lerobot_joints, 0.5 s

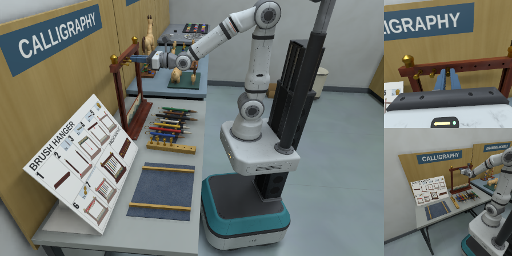R joints 11 -5 133 4 -38 -3, 590 -118 342, 97 -24 0, -24 -97 0, 11. Torso joints 328. Base. Camera 507 957 687, -14 -82 -56, -99 16 2
{"j1.pos": 11.4, "j2.pos": -4.8, "j3.pos": 132.7, "j4.pos": 4.3, "j5.pos": -38.2, "j6.pos": -3.2, "grip.pos": 10, "t1.pos": 328.1, "forward.pos": 0.0, "left.pos": 0.0, "turn_left.pos": 0.0}

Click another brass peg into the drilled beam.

{"j1.pos": 11.4, "j2.pos": -4.9, "j3.pos": 132.9, "j4.pos": 4.4, "j5.pos": -38.3, "j6.pos": -3.3, "grip.pos": 23, "t1.pos": 328.1, "forward.pos": 0.0, "left.pos": 0.0, "turn_left.pos": 0.0}
